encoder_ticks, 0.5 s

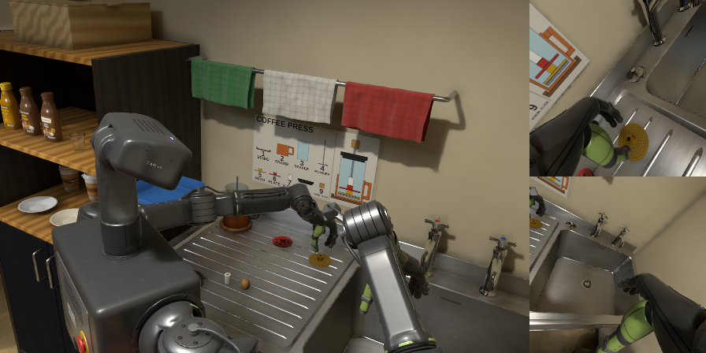R joints 88 59 -53 122 -105 102 -125, 438 -243 287, 0 0 -100, 100 0 0, 96, tips 15 -12 123, 21 106 124, 4 106 125, -13 107 122, -28 104 102. L joints 75 22 -68 46 52 -58 28, 722 223 56, 0 0 -100, -100 -4 0, 40, tips 15 -19 124, 23 -75 125, 6 -74 125, -10 -40 66, -21 -39 59. Torso joints 461. Base. Camera -173 -671 832, 54 74 -40, 82 -57 4
3051,2716,1448,3433,853,3209,625,96,15,-12,123,21,106,124,4,106,125,-13,107,122,-28,104,102,2900,2299,1274,2570,2643,1393,2365,40,15,-19,124,23,-75,125,6,-74,125,-10,-40,66,-21,-39,59,461,0,0,2048

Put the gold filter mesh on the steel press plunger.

3051,2716,1448,3432,852,3209,625,96,15,-12,123,21,106,124,4,106,125,-13,107,122,-28,104,102,2873,2301,1273,2570,2631,1418,2371,30,15,-25,124,23,-72,125,6,-72,125,-10,-40,65,-21,-38,59,461,0,0,2048
